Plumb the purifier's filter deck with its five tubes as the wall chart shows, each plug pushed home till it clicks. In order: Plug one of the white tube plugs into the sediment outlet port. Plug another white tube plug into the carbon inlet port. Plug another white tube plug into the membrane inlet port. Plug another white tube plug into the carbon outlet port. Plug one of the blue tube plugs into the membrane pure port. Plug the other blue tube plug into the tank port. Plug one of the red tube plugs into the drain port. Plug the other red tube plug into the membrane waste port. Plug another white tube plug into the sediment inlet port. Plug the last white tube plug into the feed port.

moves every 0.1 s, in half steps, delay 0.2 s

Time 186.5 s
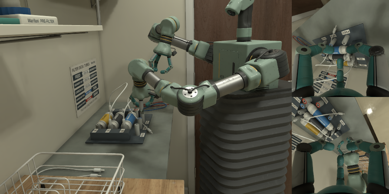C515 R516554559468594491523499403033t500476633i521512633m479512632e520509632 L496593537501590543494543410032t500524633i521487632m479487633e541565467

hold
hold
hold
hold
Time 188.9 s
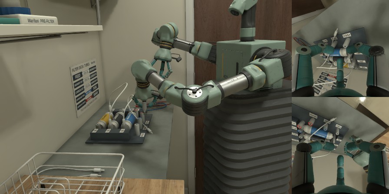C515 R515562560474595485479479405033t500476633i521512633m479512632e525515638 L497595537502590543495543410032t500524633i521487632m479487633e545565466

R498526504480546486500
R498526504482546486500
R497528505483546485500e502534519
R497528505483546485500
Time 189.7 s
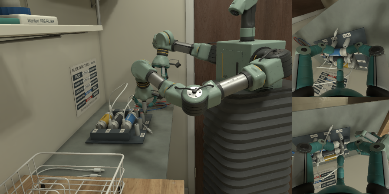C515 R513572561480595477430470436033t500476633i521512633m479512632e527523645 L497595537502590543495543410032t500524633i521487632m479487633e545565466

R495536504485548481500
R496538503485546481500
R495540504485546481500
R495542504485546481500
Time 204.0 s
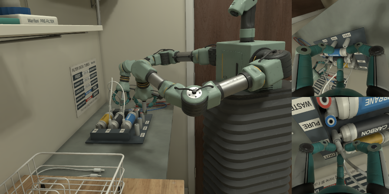C515 R456612615478596483426472438024t500480632i518510632m483510632e533547655 L497595537502590543495543410032t500524633i521487632m479487633e545565466

Rt500505500i495497500m504497500
Rt500504500i497498500m503498500
Rt500502500i499499500m501500500
Rt500502498i496498497m504498497
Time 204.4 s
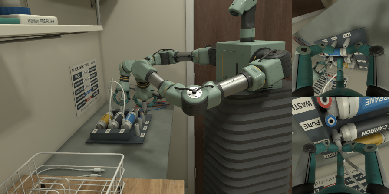C515 R456612615478596483427473438011t500486633i512507633m489506632e533547655 L497595537502590543495543410032t500524633i521487632m479487633e545565466

Rt500507495i490495493m510494493
Rt500510493i486492489m515492489
Rt500509494i488493491m513493491
Rt500508494m512493491
hold
Ri489494492
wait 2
R504502497
R504510497t500508495m512494492
R503520499t500509494i488493491m512493491
R503526499t500510494i487493490m514492490
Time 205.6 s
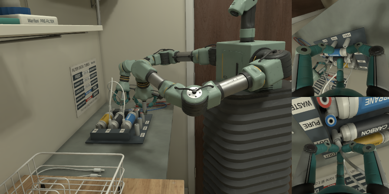C515 R456612615478596483427473438008t500487633i510506633m490506633e533546655 L497595537502590543495543410032t500524633i521487632m479487633e545565466

R503528499t500511492i485492488m515491488
R503528499i484491487m516491487
R503528499
R504528500t500511493
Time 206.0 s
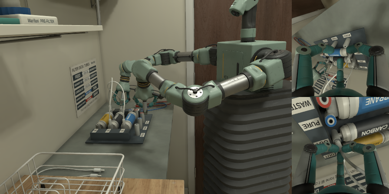C515 R456612615477596483427472438009t500488632i510506633m490506633e533547655 L498594537501590543495543410032t500524633i521487632m479487633e545565466

R504528500504500497500
hold
hold
R504524500
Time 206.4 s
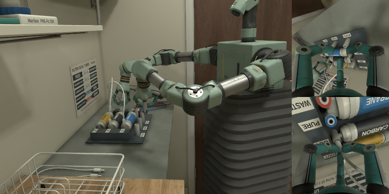C515 R456613615477596483427471438009t500488632i510507632m489507632e533548655 L497594537501590543495543410032t500524633i521487632m479487633e545565467

hold
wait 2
R506510501
R508500502t500509494i487492490m514492490
R508498502t500499498i498498496m502498496
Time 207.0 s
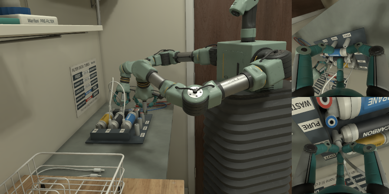C515 R456614615477596484427472438009t500488632i510507632m489507632e533548655 L497594537501590543495543410032t500524633i521487632m479487633e545565467

Rt500490502i508504500m492504500
R510496503499500502500t500488501i511506501m490506501
R513492505494500508500i511506502m489507502
R521488511488500514500i506503501m494504501
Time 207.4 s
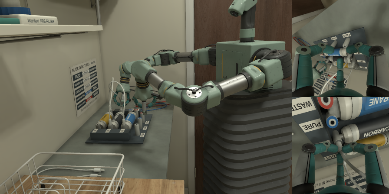C515 R456614615478596484427473438016t500482632i513508631m486508631e533548655 L497595537502590543495543410032t500524633i521487632m479487633e545565466

R529486517483500520500m498501500
R538478526481500524500
R546466533479500528500
R552450535480500526500
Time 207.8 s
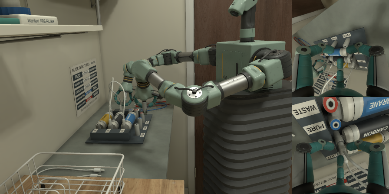C515 R460613618470592477429462440033t500475633i521512632m479512632e541548663 L497594537502590543495543410032t500524633i521487632m479487633e545565466

R550434534481500524500
R542422528486500518500
R532420521491500513500
R521438511
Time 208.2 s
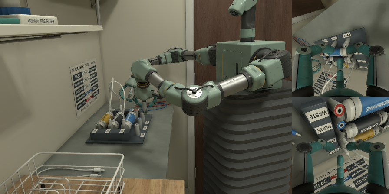C515 R466606623459586469435449444033t500475633i521512632m479512632e552547671 L497594537502590543495543410032t500524633i521487632m479487633e545565466

hold
hold
hold
hold
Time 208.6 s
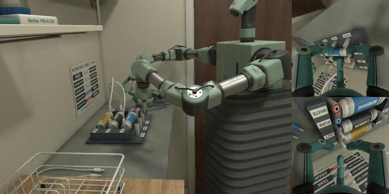C515 R469597624455583467437444446033t500475633i521512632m479512632e559544675 L497595537502590543495543410032t500524633i521487632m479487633e545565466

R503496499
R503496499498500499500
R502494501496508495500
R503492504490516493500
R504488506486526488500
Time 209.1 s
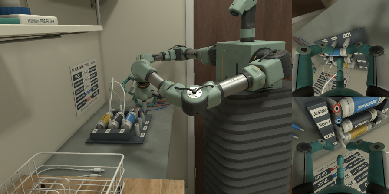C515 R469597625455583467437444446033t500475633i521512632m479512632e559544676 L497594537502590543495543410032t500524633i521487632m479487633e545565466

R504484509480534486500
R503480511479540485500
R505480512477542484500
R504480513476542481500
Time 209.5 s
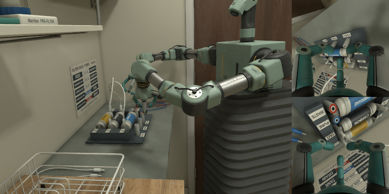C515 R469595626456583466427445460033t500475633i521512632m479512632e560544676 L497595537502590543495543410032t500524633i521487632m479487633e545565466

R506480514476542481500
R505480516476542481500
R505482516476542481500
R504482518476544481500
